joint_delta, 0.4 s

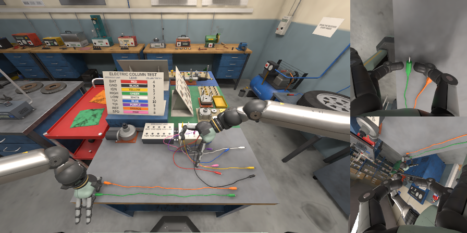R joints 92 57 -103 119 -33 29 -67, 428 -38 239, -17 81 -56, -71 -49 -51, 22, tips 0 -21 129, 23 103 129, 0 19 131, -23 103 129. L joints 87 82 -123 126 -64 -16 -51, 281 390 5, -10 -1 -100, 100 -1 -10, 18, tips 0 19 129, 23 -101 130, 0 -17 130, -23 -101 130. Torso joints 859. Base. Head 0 44. Camera 136 1 689, 72 0 -70, 0 -100 0

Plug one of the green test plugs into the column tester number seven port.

R500500500500500500500499t500499500i500500500m500500500r500500500 L493497497494510497494498t500498499i500498499m500501500r500499499 B500500500 E499500
